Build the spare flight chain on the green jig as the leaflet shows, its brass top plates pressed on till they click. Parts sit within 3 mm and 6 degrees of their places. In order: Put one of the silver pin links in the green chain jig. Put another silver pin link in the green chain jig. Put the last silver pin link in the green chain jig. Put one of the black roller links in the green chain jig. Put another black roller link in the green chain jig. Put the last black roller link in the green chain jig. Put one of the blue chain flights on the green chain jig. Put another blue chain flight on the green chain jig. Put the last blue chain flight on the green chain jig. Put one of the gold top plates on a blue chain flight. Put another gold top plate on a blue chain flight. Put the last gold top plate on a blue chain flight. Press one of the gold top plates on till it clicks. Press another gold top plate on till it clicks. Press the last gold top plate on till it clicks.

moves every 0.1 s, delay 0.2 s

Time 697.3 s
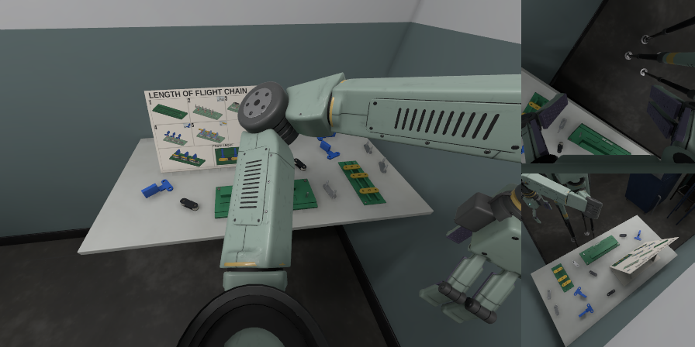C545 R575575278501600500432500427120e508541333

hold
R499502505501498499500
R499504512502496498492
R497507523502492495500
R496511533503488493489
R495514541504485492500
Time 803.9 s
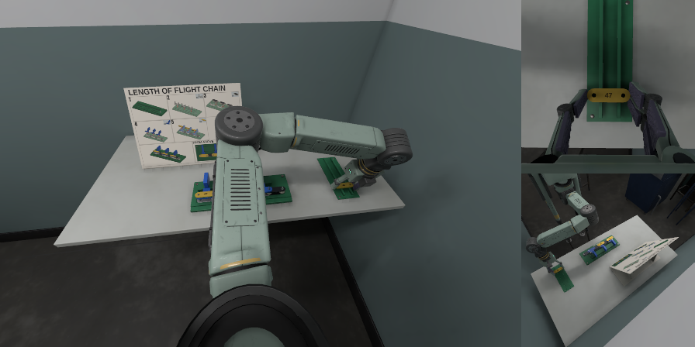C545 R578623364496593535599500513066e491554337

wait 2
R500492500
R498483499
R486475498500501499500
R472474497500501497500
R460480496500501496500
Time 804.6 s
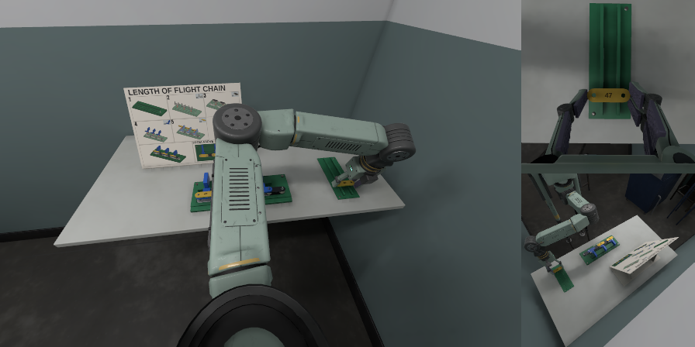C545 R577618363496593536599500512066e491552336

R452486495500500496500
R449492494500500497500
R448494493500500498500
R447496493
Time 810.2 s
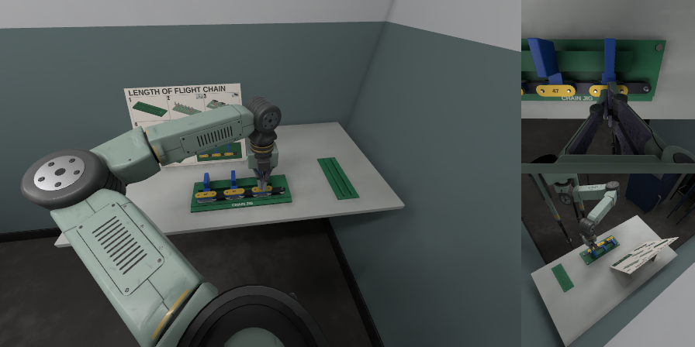C545 R504613356500600500599500512000e431555302

R500513499
R500514499
R500518500
R500518500
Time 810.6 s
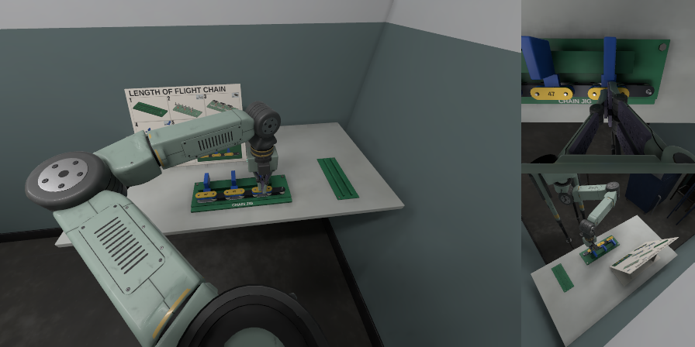C545 R504616357500600501599500512000e431556303

hold
hold
R500510500
R498502499
R489494498
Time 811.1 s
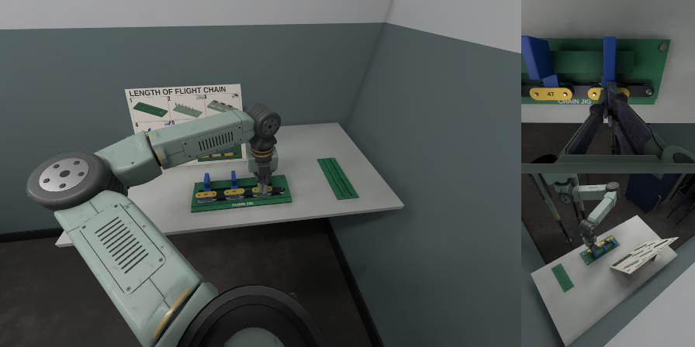C545 R504616357500600501599500512000e431557304

R478488497
R467489496
R461496495
R459501495
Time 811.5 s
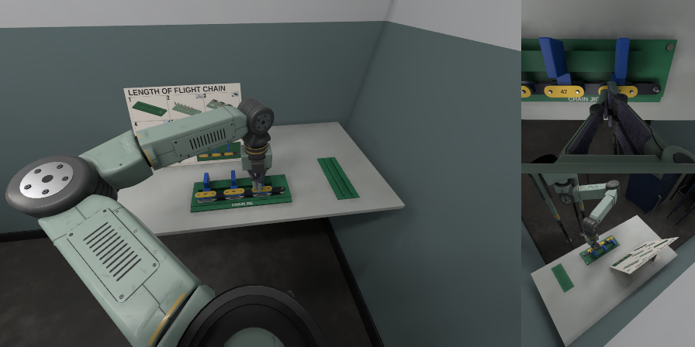C545 R500613355500600501599500512000e429555299

R463503495e484510474
R474507497e490511484
R488512499e495508493
R496513500
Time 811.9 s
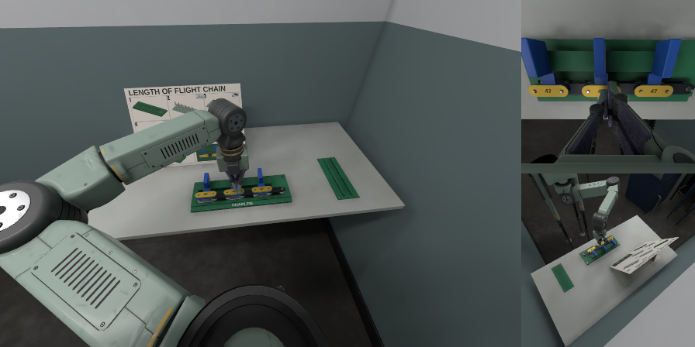C545 R482613353500600501599500512000e421557288

R499512500
R499514500
R499518500
hold
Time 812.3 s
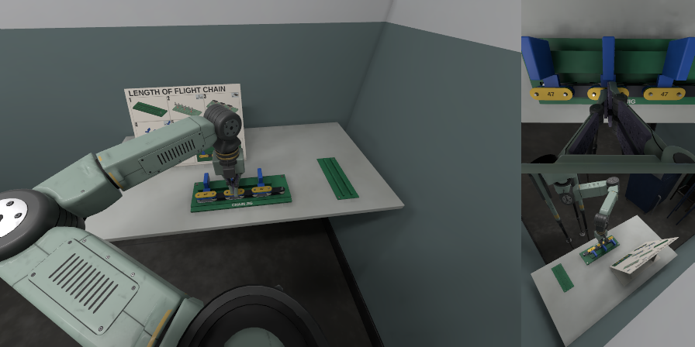C545 R481616354500600501599500512000e420560286

R499518500
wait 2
R499510500
R497502500
R489494499
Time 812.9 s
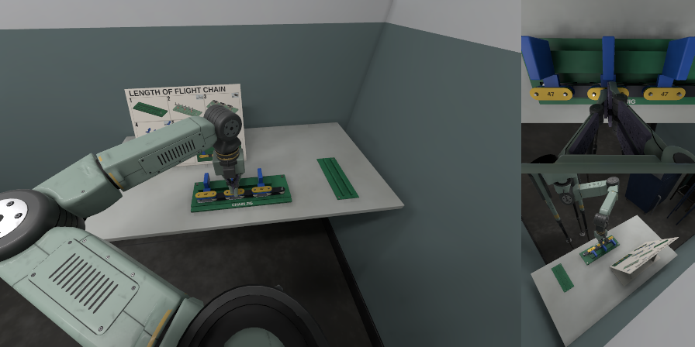C545 R481616354500600502599500512000e420560287

R478488497
R467488495
R461496495
R459501495
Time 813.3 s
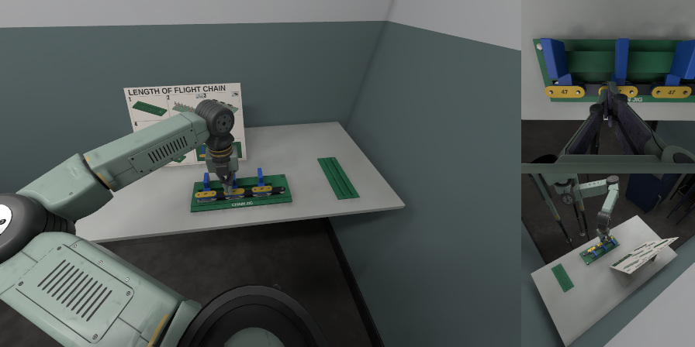C545 R476613353500600500599500512000e419558283

R462503495
R475507497
R487512499
R497514500
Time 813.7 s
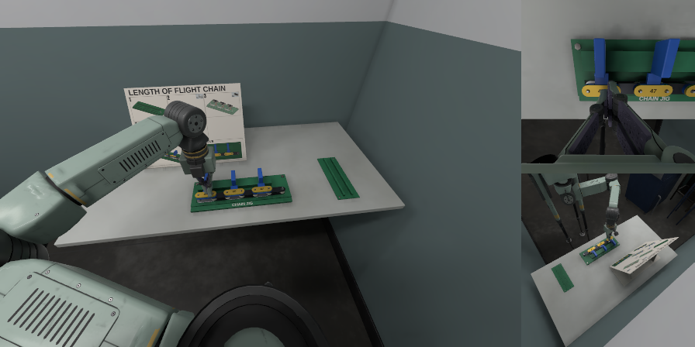C545 R461613351500600501599500512000e415559272

R499513499
R500514500
R500518500
hold
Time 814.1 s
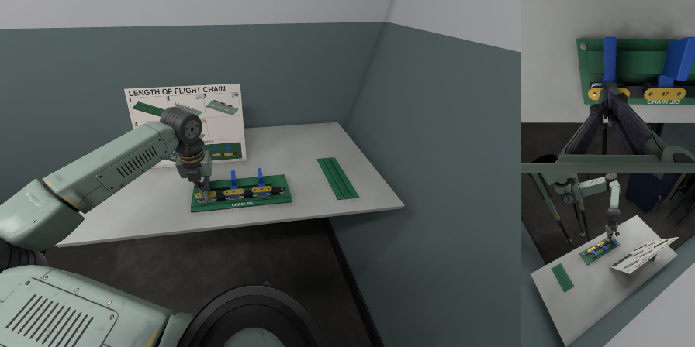C545 R457616351500600501599500512000e414561271

hold
R500509500
R500498500499500500510
R500487499501500501503
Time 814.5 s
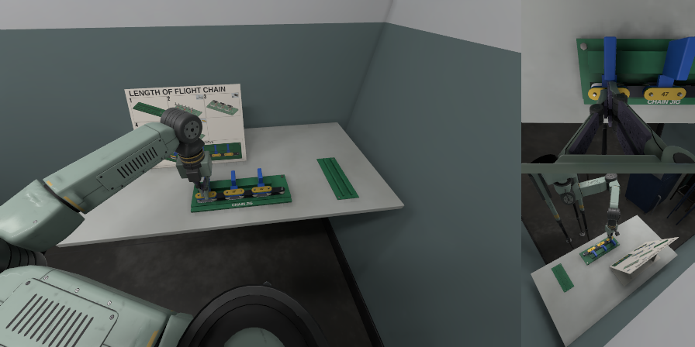C545 R457616351500600501599500512000e414562271

R500477499503500502520
R501477498505500502500
R501483499506500502524
R500488498507500503500
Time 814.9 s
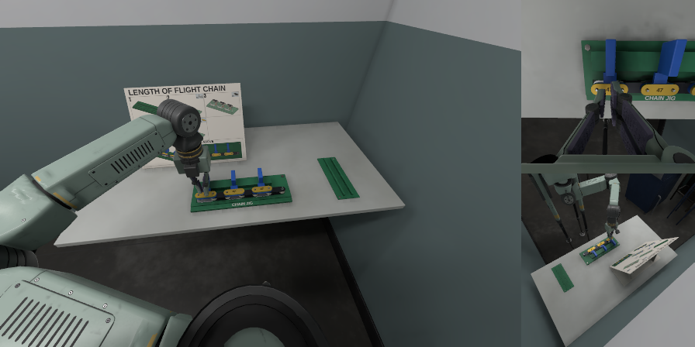C545 R457610350498600504599501512009e415558269

R500489498507500503525e499498490
R500490498506500503500
R500491499506500503519
R500490498506500503500
